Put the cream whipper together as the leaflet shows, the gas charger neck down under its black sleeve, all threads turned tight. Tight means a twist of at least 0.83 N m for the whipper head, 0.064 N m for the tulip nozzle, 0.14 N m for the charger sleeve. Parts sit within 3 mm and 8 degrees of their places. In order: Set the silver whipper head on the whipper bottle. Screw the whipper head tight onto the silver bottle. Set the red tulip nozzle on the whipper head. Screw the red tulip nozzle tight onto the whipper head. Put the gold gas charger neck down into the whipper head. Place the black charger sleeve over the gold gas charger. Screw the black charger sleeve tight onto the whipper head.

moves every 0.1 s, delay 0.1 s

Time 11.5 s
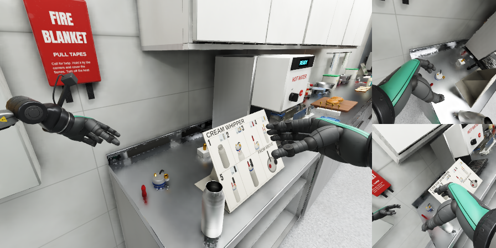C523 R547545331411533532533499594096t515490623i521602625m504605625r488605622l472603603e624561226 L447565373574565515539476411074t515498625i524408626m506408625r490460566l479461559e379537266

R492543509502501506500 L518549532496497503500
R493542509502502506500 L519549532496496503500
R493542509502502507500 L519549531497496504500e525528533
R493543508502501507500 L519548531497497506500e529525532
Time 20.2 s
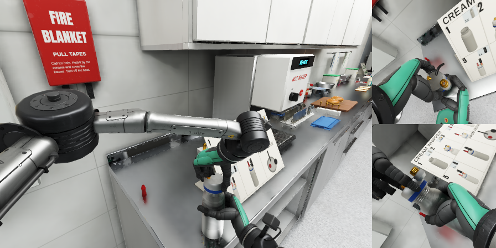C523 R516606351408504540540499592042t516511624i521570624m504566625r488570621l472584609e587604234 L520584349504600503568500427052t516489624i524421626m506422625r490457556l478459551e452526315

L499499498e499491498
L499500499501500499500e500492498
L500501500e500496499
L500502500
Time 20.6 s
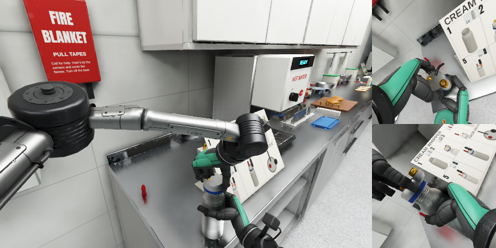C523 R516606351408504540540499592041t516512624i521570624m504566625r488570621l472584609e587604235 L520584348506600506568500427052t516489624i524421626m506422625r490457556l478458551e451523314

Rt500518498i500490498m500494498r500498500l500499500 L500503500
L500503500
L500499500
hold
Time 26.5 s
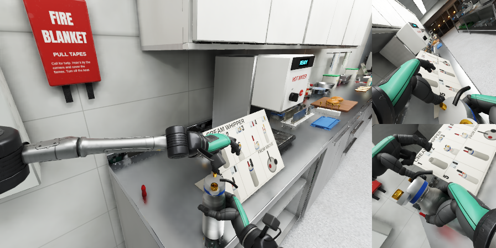C523 R516606351408504540540499592038t516514623i521570624m505566625r488569621l473580609e587604234 L535581365534589529432545442080t515501624i524405626m506406625r490460566l479461559e421540311

L517499473e507500503
L511499467
L499499465
L489500465t502502500
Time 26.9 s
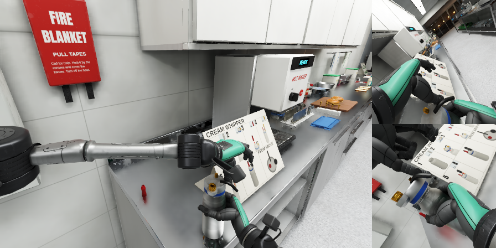C523 R516606351408503540540499592038t516514623i521569624m505566625r488570621l473580609e586604234 L540580352534589529432545442078t513498625i524405626m506406625r490460566l479461559e421541312

L479501471t503503500
L471502479
L466501491t501504499
L465501502t499504499
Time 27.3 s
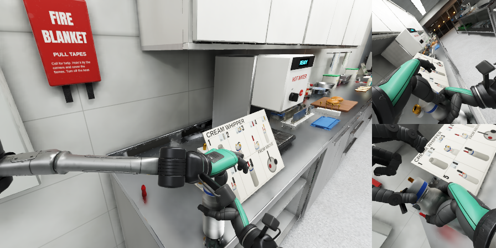C523 R516606351408504540540499592038t516514623i521570624m505566625r488569621l473580609e586604234 L530580343535589530433546442078t517499625i524405626m506406625r490460566l479461559e413542308

L468501513t498504499
L473501522
L482500531t496503500
L492500536
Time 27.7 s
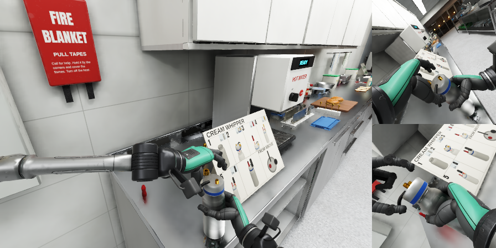C523 R516606351408504540540499592038t516514623i521570624m505566625r488569621l473580609e586604234 L518581350534589529432545442080t518501624i524405626m506406625r490460566l479461559e402542300

L504500535t495502500
Ri499482496m500490496l501498500 L515500533t495500499e521493516
L525500526t494499499
L531499517t495497500
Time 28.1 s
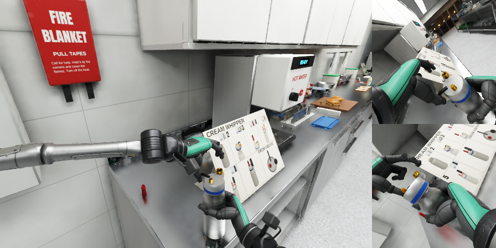C523 R516606351408504540540500592038t517515623i520570624m504565625r488569621l473580609e586604234 L521581364534590529432544442085t517505624i524405626m506406625r490460566l479461559e407539304

L534498505t496495500
L534499494t497495501
L530498482t500494501
L525499473t503495501
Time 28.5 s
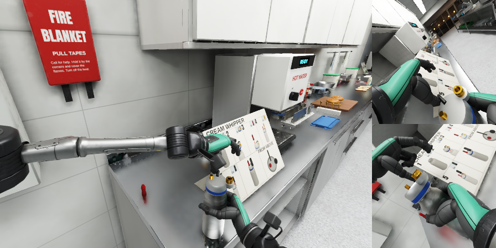C523 R517605351408503540540499592038t517515623i520570624m504565625r488569621l473579609e587604234 L536581364534589529432545442081t507501623i524405626m506406625r490460566l479461559e421540311

L515500466500500500500t507497501
L504501463t508500501
L492502464t509502501
L482503467t509504500
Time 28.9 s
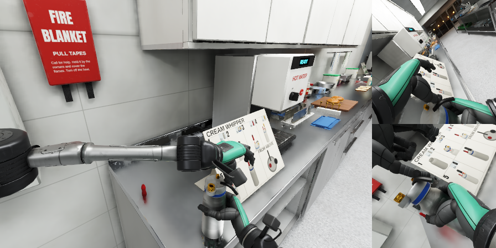C523 R516606351408503540540499592038t516514623i520569624m504565625r488569621l473579609e586604234 L540580352534589529432545442075t511495625i524405626m506406625r490460566l479461559e422541312

L472502475t507506500
L466501486t503506499
L464502499t499506499
L466502510t497505499e471494480
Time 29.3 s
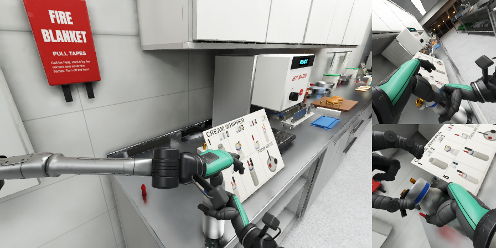C523 R516605351408504540540499592038t516515623i520570624m504565625r488569621l473579609e586604234 L525581344534589530432545442078t521499625i524405626m506406625r490460566l479461559e407543304

Rt502527496i500482495l499499500 L472501521t496505499
L480500529t495504499
L491501533500500500500t494503499
L501500536t493502499
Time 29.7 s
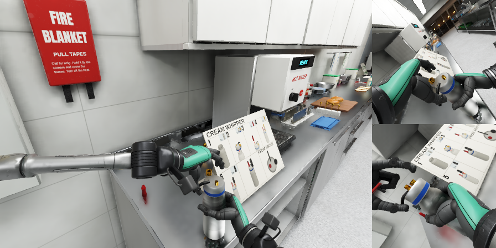C523 R516606351408504540540499592037t517514623i521569624m504564625r488569621l473579609e586604234 L517582355534589529432545442082t519503624i524405626m506406625r490460566l479461559e403541300

L512500533t493500500
L521499528t493499500
Rt500527496l500498500 L529499519t493497500
L534499509t494495501
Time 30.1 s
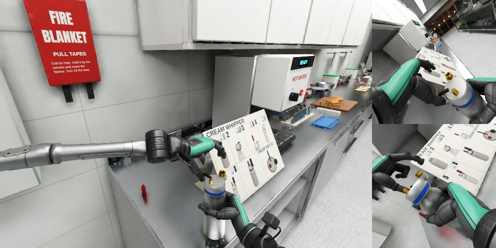C523 R516606351408504540540500592037t517515623i520570624m504564625r488569621l473579609e587604234 L525582366534590529432544442085t515506623i524405626m506406625r490460566l479461559e413541307

L535499496t496494501
L533498485t499493501
L525499475t502493501e514502506
L518499467500500500500t506495501
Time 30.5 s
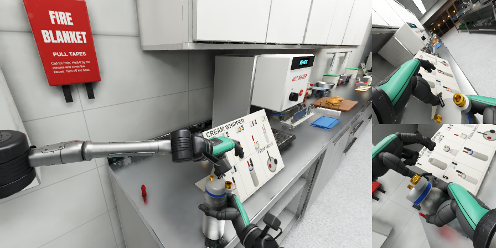C523 R516606351408503540540499592037t516514623i521569624m504564625r488569621l473579609e587604234 L538582362534589529432545442078t507499624i524405626m506406625r490460566l479461559e422542312

L508501465t508498501
L499501468t509501501
L494502475t509503500
L493502483t507505500
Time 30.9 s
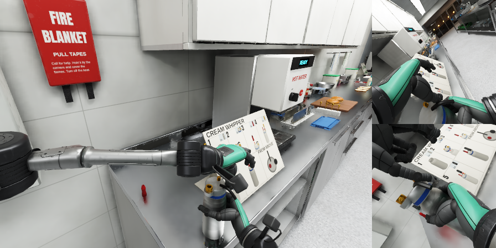C523 R516606351408503540540499592037t516514623i521569624m504564625r488569621l473579609e586604234 L540581350534589530432545442074t513494625i524405626m506406625r490460566l479461559e421543312

L495501491t505507499
Lt502507499
Lt499507499
Lt498506499
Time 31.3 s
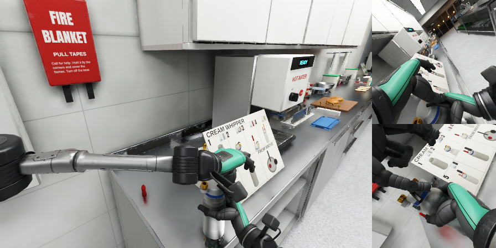C523 R516606351408504540540499592037t516514623i521569624m504564625r488569621l473579609e586604234 L538582347534589529432545442078t520499625i524405626m506406625r490460566l479461559e419544311

L499498500t496501500i500501500m500503500
L498486500499499501500t496497500i499500500m500502500
L496475501498496501500t497489500i499504500m500505500r500499498l500500499
L491480501493488504500t499481500i499508501m500508500r500500497l500500497
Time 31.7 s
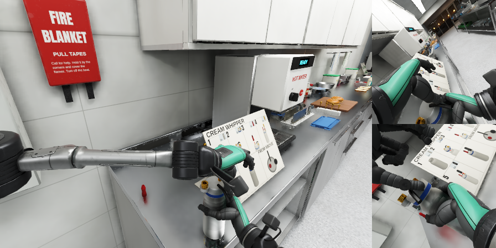C523 R516606351408504540540499592037t516514623i521569624m504564625r488569621l473579609e587604234 L538578347533590529433544440077t516499625i524406626m506408625r490460566l479461559e419542311

L484494501487479507500t500480499i500510500m500510499r500500497l501500497
L481501502485475508500t499507499i501499499m500497500r500500502l500500501
L481504503485474508500t499514500r500500502l500500502
L480505503485474509500
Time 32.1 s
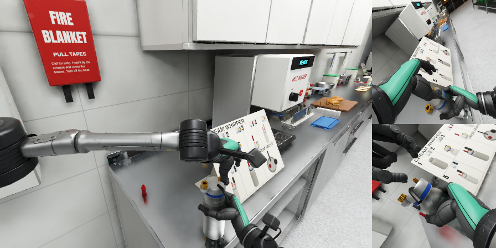C523 R516606351408504540540499592037t516514623i521569624m504564625r488569621l473579609e587604234 L529576348515597517456522413066t515492624i524410625m506410625r490460565l478461558e424536312

L481506503485476509500i500498500r500500501l500500501
L484513503488480507500
L488519502492485505500
L494522501496492503500
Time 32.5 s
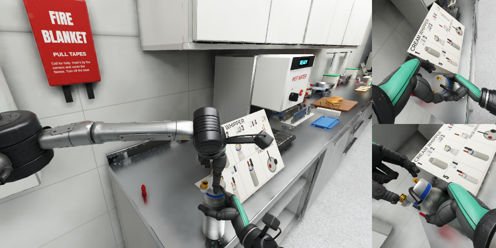C523 R516606351408504540540499592037t516514623i521569624m504564625r488569621l473579609e587604234 L521582348502600502484502401074t515498625i524408625m506408625r490460566l478461559e429535314

L498519500
L500511500
L500504500500500500500
hold
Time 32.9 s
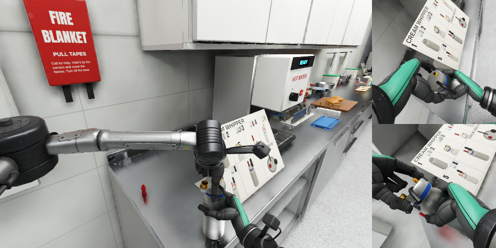C523 R516606351408504540540499592037t516514623i521569624m504564625r488569621l473579609e587604234 L521587348501600501486501401075t515498625i524408625m506408625r490460566l478461559e430537314

hold
hold
L501499501499503500500t500495500i500506500m500506500
L502499502498506500500t500490500i500512500m500511500
Lt500489500i500512500m500512500
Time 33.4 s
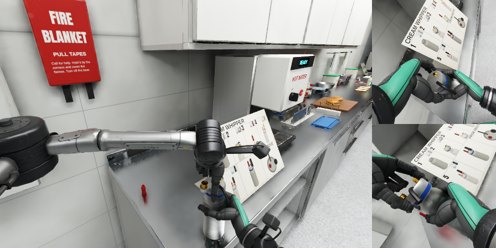C523 R516606351408504540540499592037t516514623i521569624m504564625r488569621l473579609e587604234 L521587349501600499481499402065t515494625i524414625m506413625r490460566l478461559e430537314

Lt500490500i500512500m500512500
Lt500501500i500505500m500512500
Lt501494500i499503500m500502500
Lt501479497i499508499m500507498r500500497l501500498
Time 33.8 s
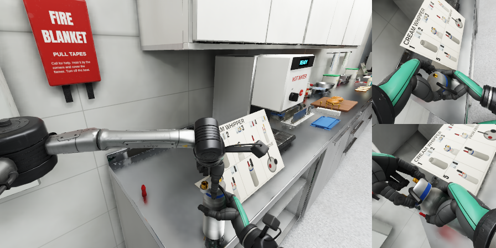C523 R516606351408504540540499592037t516514623i521569624m504564625r488569621l473579609e587604234 L521587349501600499481499402055t515491625i524421626m506422626r490460566l478461559e430537314

Lt503464493i498514498m500512496
Lt503463491i498517497m500515495r500500497l501499497
Lt503463490i498521496m500519494r500500497l501499497
Lr500500497
Lr500500497l500500498
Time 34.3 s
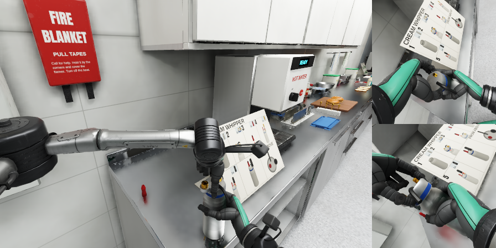C523 R516606351408504540540499592037t516514623i521569624m504564625r488569621l473579609e587604234 L521587349501600499481499402052t515487624i524420625m506421625r490460562l479460556e430537314

L500499500500501500500r500500497l500500498
L500499500500504500500
L500499499500508499500r500499497l500499498
L500499499500511499500e490498497
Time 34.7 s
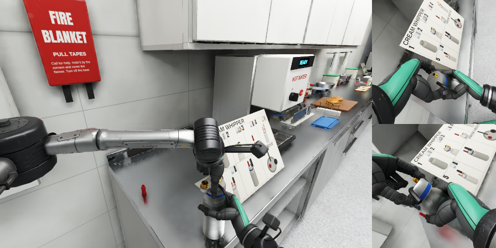C523 R516606351408504540540499592037t516514623i521569624m504564625r488569621l473579609e587604234 L521587349501600499478499402052t516487624i524420625m506421625r490460559l479460554e429537314

L500499499501513499500
L500499499501515499500t499463491r499499499l500499499
L500499499500515500500
L501499499500515500500t495463490m500518495r500499499l500499499
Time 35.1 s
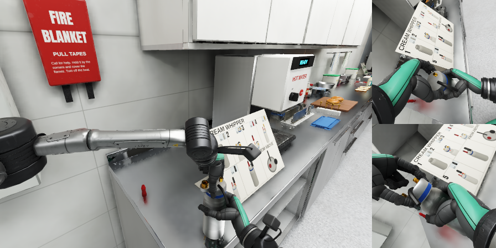C523 R516606351409503540540499591037t516514623i521569624m504564624r488569621l473579609e586605234 L521587349501600499459500409052t520487624i523420625m506421625r490459557l478459552e424537313

Ri500484496m500494497r500494498l500497500 L501499500500514499500
L500499500500509499500
Lt493463490r500499499
hold
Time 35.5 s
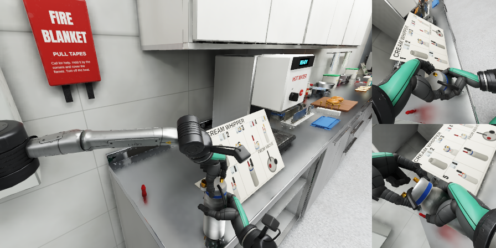C523 R516606351409504541541499591034t516516623i521568623m504561623r488568620l473578609e585605233 L522587349501600499446500416051t521487624i523420625m505422625r490458556l478458551e423538312

L500499499t491463490
L500499499500503500500
L499499499500509500500t490463490i500521496
L499499499500515499500
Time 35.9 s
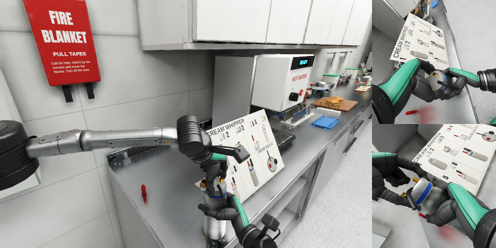C523 R516606351409504541541499591034t516516623i521568623m504561623r488567620l473578609e585605233 L522587349501600499445500416051t520487624i523420625m505422625r490457556l478458551e422538312

Rm500496499 L499499499501518499500t488463490
L499499500501517499500
Rm500498500r501496499l500495501 L499499500500512500500
L499499499500506500500t486463490m502518495
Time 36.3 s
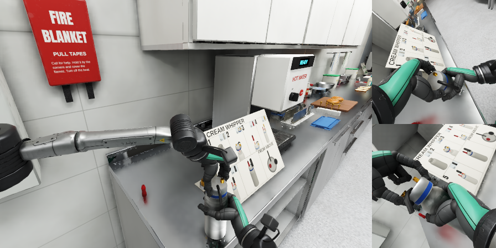C523 R516606351409504542542499591032t516517623i521566623m504560623r488565620l472580608e584606233 L522587349502600500428501430051t521487625i523420625m505422625r490457556l478458551e420539311

L499499499
Lt484464489
R500500500500500500500 L500500500500500500500
hold
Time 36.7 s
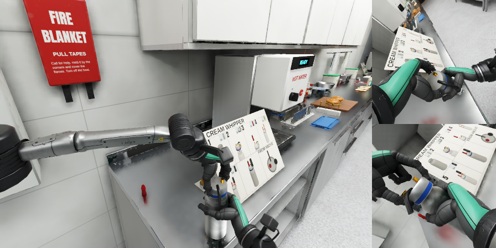C523 R516606351410505543543498590032t517516623i521566623m504560623r488564620l472580609e581608231 L522587349502600500428501431051t520487625i524419625m506421626r490457556l478458551e420539311

hold
R499499499
hold
R500500500500500500500 L500500500500500500500
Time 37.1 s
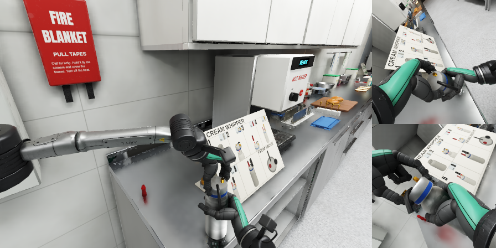C523 R516606351411505545545498589032t517517623i521566623m504560623r488564620l472580609e580608231 L522587349502600500429501430052t518487624i524420625m506421626r490457556l478458551e420539311

hold
hold
Rt498525496l501496500
hold
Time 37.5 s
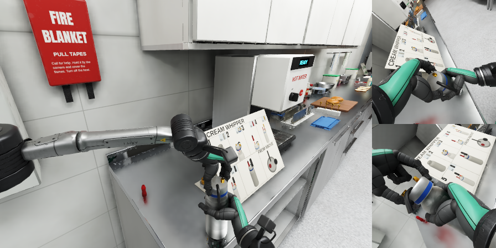C523 R517606352412506547547497588031t518517623i521566623m504560623r488564620l472580609e577610229 L523587349502600500430501428052t516487624i524420626m506420626r490457556l478458551e420539311

Rt498523497i499488498m500499500r500498500 Lt493469492i499517497m500516495
Rt497519498i500490499m500501500 Lt494487498i500507499m500507498
Rt497516499i500491499r500499500 Lt500501500i500499500m500500501
Rt497514499i500491499m500501501 Li500499500m500499500
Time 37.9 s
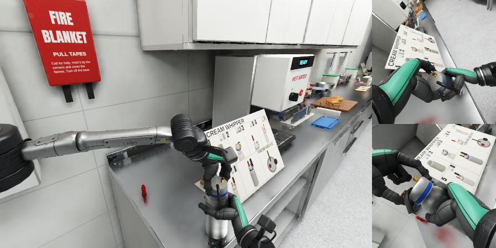C523 R517606352412506547547498588033t517516624i521568624m504561623r488564620l473579608e577610229 L522587349502600500430501428053t517488624i524420625m506420625r490457556l478458551e420539311

Rt498514499i499491499m500501501 Lt499501500i500498500m500498500
Rt498514499i499492499m500499500 Lt498501500i500498500m500498500
R499500500t498513499 Lt499504500i500496500m500496500r500500501
Lt498509500i500491500m500491500r500503503l500500503
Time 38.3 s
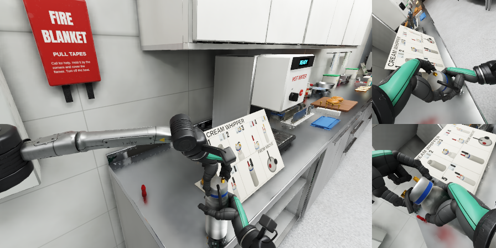C523 R517606352411506545545498589035t516515624i521569624m504561624r488564620l473579608e579608231 L522587349502600500429501430059t516491624i524416626m506417626r490457556l478458551e420539311

Rt498512500l501497501 Lt499508500i499492500r500502506l501502505
Lt499504500i499496500m500495500r500501504l501502506
Lr500500506l500501503
Rr499500500l502498500 Ll500500502
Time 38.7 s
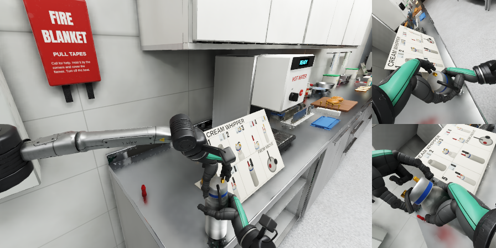C523 R516606351411506545545498589037t516513624i521569624m504561624r488564620l472580609e580608231 L522587349502600500429501430073t515498625i524409626m506409626r490460562l479460557e420539311

Lt500499500r500500504l500500502
hold
hold
L499484500500505500500t500496500i500503500m500504500l500501501
L495470500501504499500t500495500i500509500m500505500
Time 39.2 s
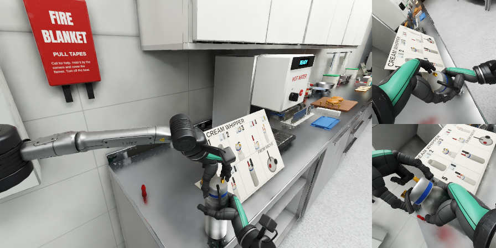C523 R516606352411505545545498589037t516513624i521569624m504561624r487565620l473580609e580608231 L522587349502600499428501430072t515497624i524409626m506410626r490460565l478460559e420539311

L481471506506494494500i500504500
L468481513511485489500t500496500i500504500m500505500
L458492518514480487500t500496500i500503500m500505500
Rt499514499r501500500l500498500 L454503521513477487500t500496500
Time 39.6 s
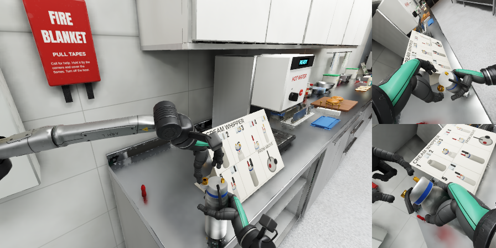C523 R516606352411505545545498589037t516513624i521569624m504561624r487565620l473580609e579608231 L515576352510599509435514425062t515492624i524415626m506415626r490460566l478461559e411538306

L455513523507474490500i500501500m500502499
L456521525501472494500t500491500i500504500m500505499r500500499l501500499
Rl501497501 L457527527497471496500t500499500i500501500m500501500r500500501l501500500
L458530527495472497500m500499500
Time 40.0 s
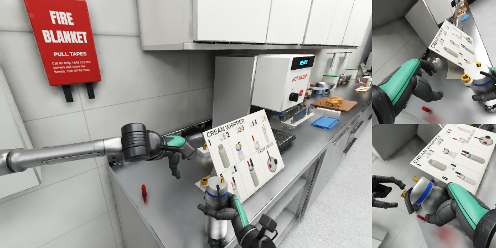C523 R517606352411506545545498589036t516513624i521569624m504561624r488565620l473580608e580608231 L496580363518595527470531410053t515487625i524418626m506419625r490460565l478461559e399543297

L458531526494472497500l500500501
Rl501498500 L458530526494472497500e505504504
L458530526494472498500
L459529526494472498500
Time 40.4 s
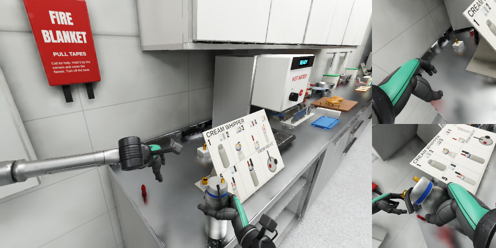C523 R517606352411506545545498589036t516513624i521569624m504561624r488565620l473581609e580608231 L474595376512596525518523404054t515488624i524419626m506419625r490460566l479461560e399546297

L462530524494474498500
L467528521495478498500
L480525514497486499500
L493521506499494500500
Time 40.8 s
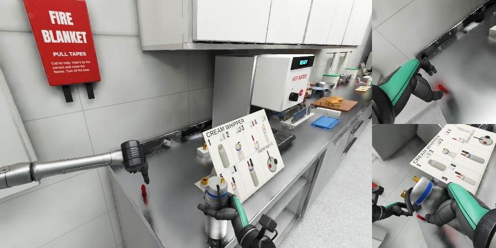C523 R516606351411505545545498589036t516513624i521569624m504561624r488565620l473581609e580608231 L460607385508597521549515414054t515488624i524419626m506419625r490460566l479461560e402549299

L499512502500498500500
L501504500
hold
hold
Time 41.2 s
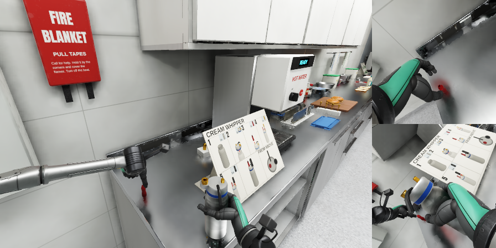C523 R516606351411505545545498589036t516513624i521569624m504561624r488565620l473581609e580608231 L458613387507598521554514417054t515488624i524419626m506419625r490460566l479461560e404551301

hold
L499508496500498500500t500494500i500506500m500505500
L498516493501497500500t500489500i500510500m500511500
L500520495501498501500t500495500i500502500m500502500r500500499
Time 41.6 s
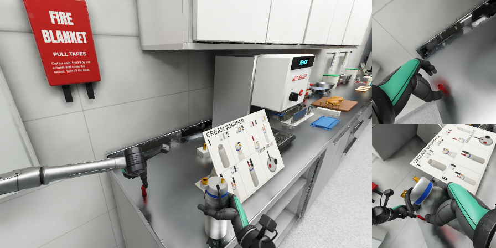C523 R516606352411505545545498589036t516513624i521569624m504561624r488565620l473581609e580608231 L458615385506598521555514418049t515485625i524422626m506421625r490460566l479461560e404552301

L501521499t499500500i500502500m500501500
L502520501500499500500t500497500i500503500m500503500
L502518501t500494499i500506499m500505499l500500499
L501510501t500498500i500503500m500501500l500501500
